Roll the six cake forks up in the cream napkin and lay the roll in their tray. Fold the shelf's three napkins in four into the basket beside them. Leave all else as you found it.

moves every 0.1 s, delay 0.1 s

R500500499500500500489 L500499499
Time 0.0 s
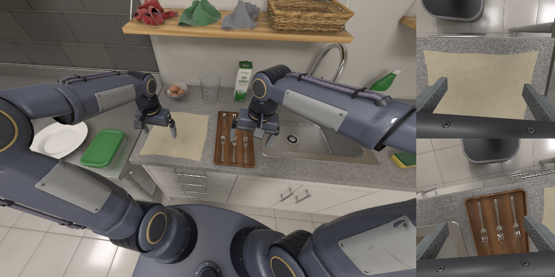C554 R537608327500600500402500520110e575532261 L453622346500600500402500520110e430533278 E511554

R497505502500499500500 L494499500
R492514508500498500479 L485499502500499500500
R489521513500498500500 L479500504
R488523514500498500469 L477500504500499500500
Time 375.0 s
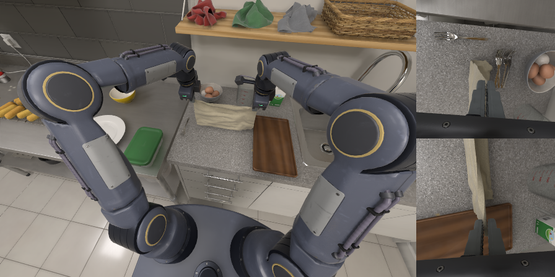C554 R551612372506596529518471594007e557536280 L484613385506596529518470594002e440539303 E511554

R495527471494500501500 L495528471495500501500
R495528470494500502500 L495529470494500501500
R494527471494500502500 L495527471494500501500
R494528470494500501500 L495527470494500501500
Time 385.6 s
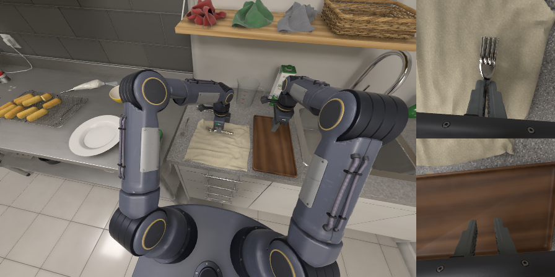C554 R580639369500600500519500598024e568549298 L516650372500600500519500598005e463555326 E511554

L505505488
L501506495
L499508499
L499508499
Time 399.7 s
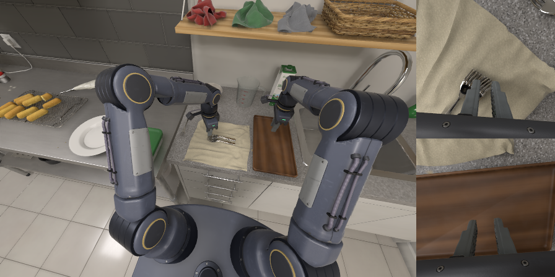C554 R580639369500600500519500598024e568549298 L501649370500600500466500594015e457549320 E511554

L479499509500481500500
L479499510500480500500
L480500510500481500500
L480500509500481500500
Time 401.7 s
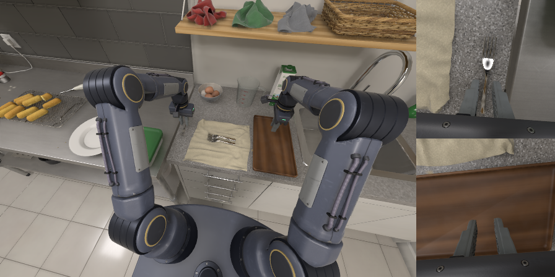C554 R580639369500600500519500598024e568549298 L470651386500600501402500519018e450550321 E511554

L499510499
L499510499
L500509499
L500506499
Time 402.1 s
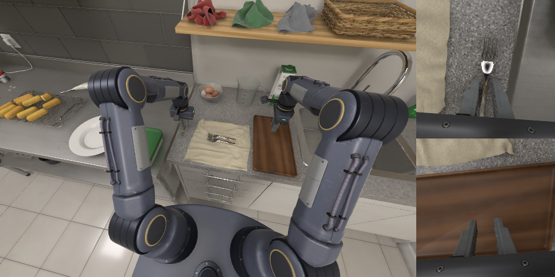C554 R580639369500600500519500598024e569549298 L470655386500600500402500519018e451552323 E511554

hold
L500499499500500500500
hold
L500499500500500500492
hold
L500499499500500500492
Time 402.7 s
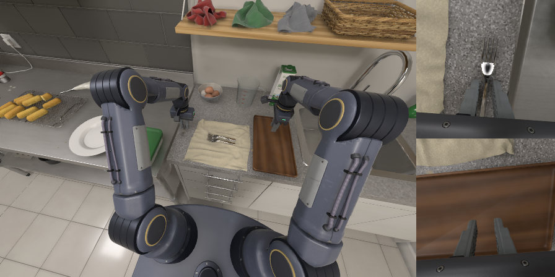C554 R580639369500600500519500598024e568549298 L470656386500600500402500519018e451553324 E511554

hold
L500499499500500500496
hold
L500500499500500500496
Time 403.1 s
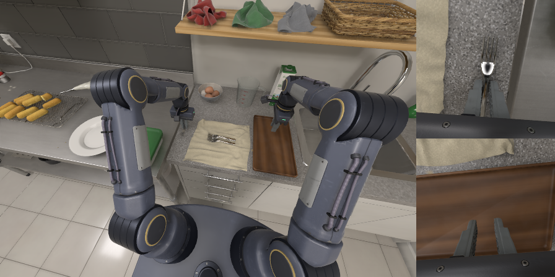C554 R580639369500600500519500598024e568549298 L470656386500600500402500519010e451553324 E511554

L500499498500500500497
hold
L500499499
hold
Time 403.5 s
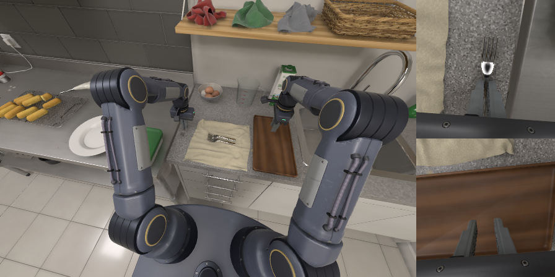C554 R580639369500600500519500598024e568549298 L470656386500600500402500519005e451553324 E511554

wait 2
L500491499
L500483499
L500481499
L501485499500501500500
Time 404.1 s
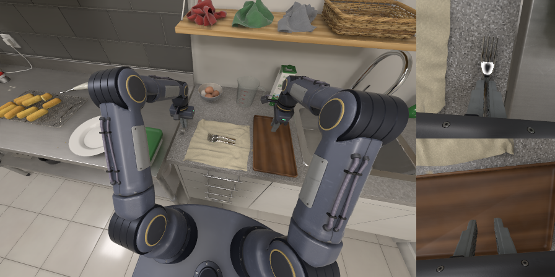C554 R580639369500600500519500598024e568549298 L470653386500600500402500519005e451552322 E511554

L503491498500508500500
L505495497500515500500
L508498494500519500500
L512498492500520500500
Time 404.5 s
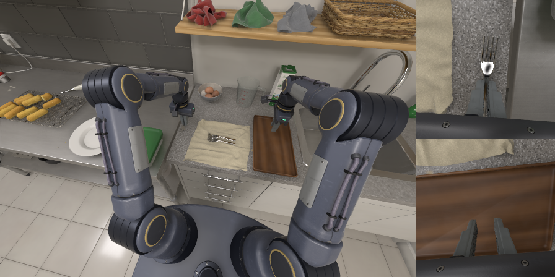C554 R580639369500600500519500598024e568549298 L471649386500600500405500530005e450550321 E511554

L518498490500519500500
L521498488500519500500
L524498487500519500500
L525498486500519500500
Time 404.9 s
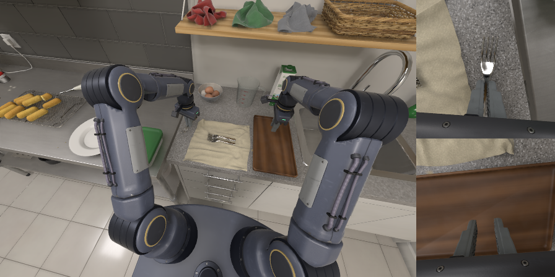C554 R580639369500600500519500598024e568549298 L478649382500600500417500556005e451549320 E511554

L528498485500520500500
L528499484500519500500
L530499484500519500500
L531499483500519500500
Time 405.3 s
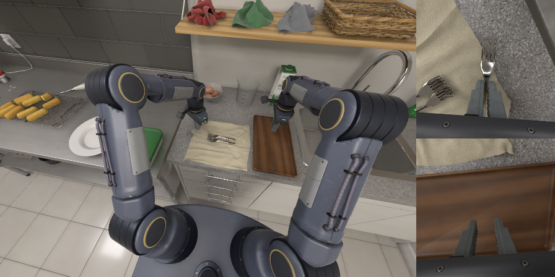C554 R580639369500600500519500598024e568549298 L489648376500600500436500577005e453548319 E511554

L530499483500519500500
L530499484500519499500
L528498485500519499500
L526499485500519500500
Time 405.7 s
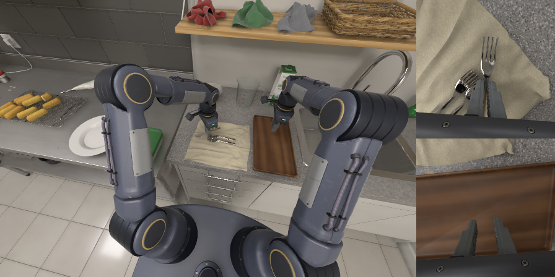C554 R580639369500600500519500598024e568549298 L502648369500600500460500592005e458548319 E511554

L524499486500519500500
L522499488500519500500
L518499490500519500500
L514499492500519500500
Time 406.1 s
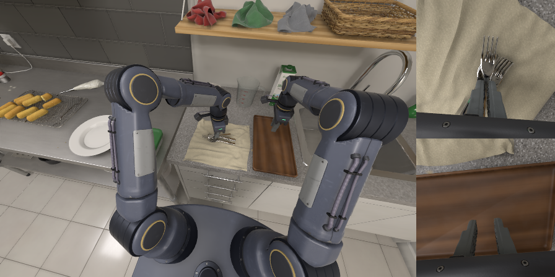C554 R580639369500600500519500598024e568549298 L513648364500600500488500599005e461549320 E511554

L510499494500519500500
L506499496500518500500
L503502497500511500500
L500504498
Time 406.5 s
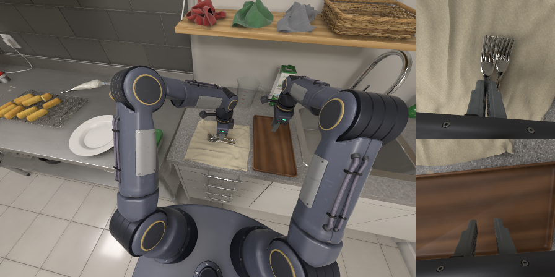C554 R580639369500600500519500598024e568549298 L518648362500600500516500599005e463550321 E511554

L500507499
L499508499
L499506499
hold
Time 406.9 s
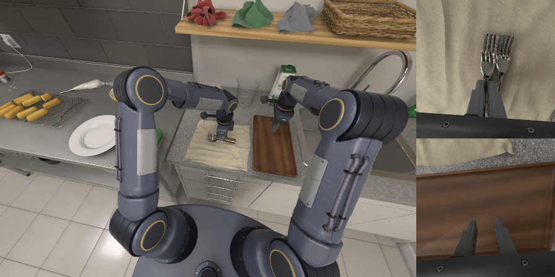C554 R580639369500600500519500598024e568549298 L518651361500600500519500598005e463551322 E511554

hold
L500499499501501500500
hold
hold
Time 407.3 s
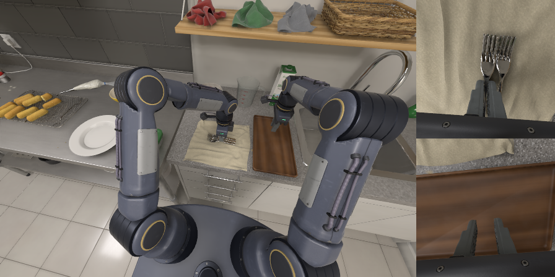C554 R580639369500600500519500598024e568549298 L518652361500600500519500598005e464552322 E511554

L499501499
L499502499
L499503499
L499503499
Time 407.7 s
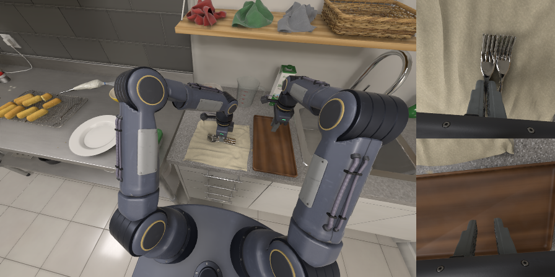C554 R580639369500600500519500598024e568549298 L518652361500600500519500598005e464552322 E511554

L499503499
L499503499
hold
hold
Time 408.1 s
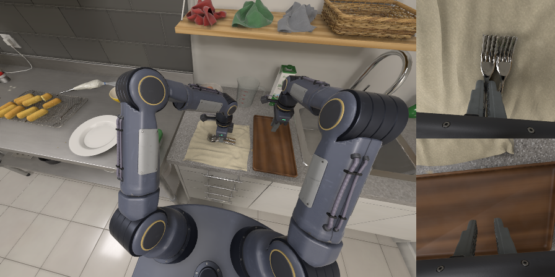C554 R580639369500600500519500598024e568549298 L518654361500600500519500598005e464552323 E511554

hold
L500500499500500500510
L500500499500500500508
hold
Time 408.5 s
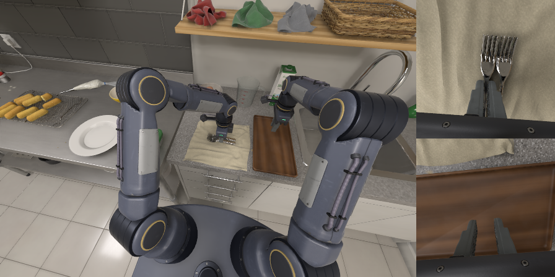C554 R580639369500600500519500598024e568549298 L518654361500600500519500598005e464552323 E511554

hold
hold
hold
L500498499
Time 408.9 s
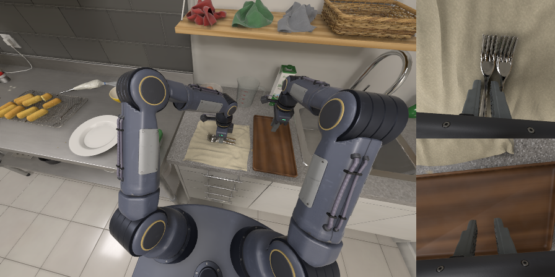C554 R580639369500600500519500598024e568549298 L518654361500600500519500598013e464552323 E511554

L500496499
L499493499
L499490499
L499487499
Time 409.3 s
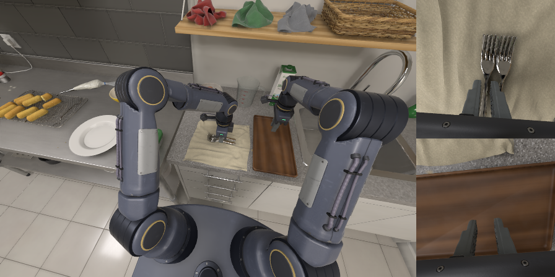C554 R580639369500600500519500598024e568549298 L518652361500600500519500598013e464552323 E511554

L500485499
L500487499
L500493499
hold
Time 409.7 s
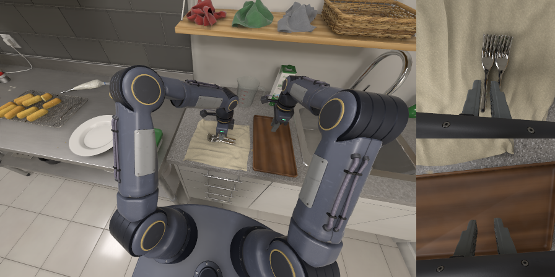C554 R580639369500600500519500598024e568549298 L518647361500600500519500598013e463550321 E511554

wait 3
L499500499
hold
hold
L499499499
hold
hold
R487501504 L490500513500500499503
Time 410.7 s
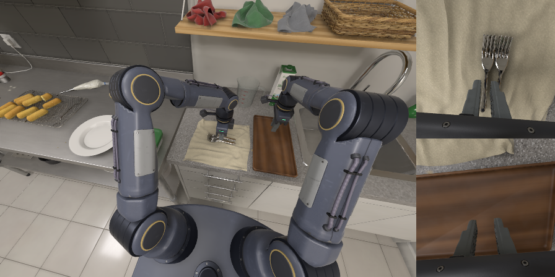C554 R580639369500600500519500598024e568549298 L517647361500600500519500598013e462550321 E511554

R474503509 L481500528500500499504
R468504513 L475501535
R471505513 L476501534500500500507
R474506513 L477501533
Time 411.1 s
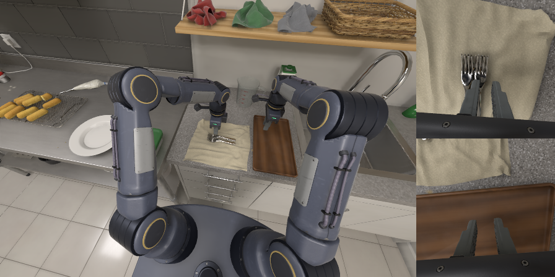C554 R570641373500600499519501598024e565550301 L510647372501600500519500598020e459552324 E511554

R476507513 L477500533
R477508514 L477500534
R479509515 L477501533500500500504
R482511517 L477501534
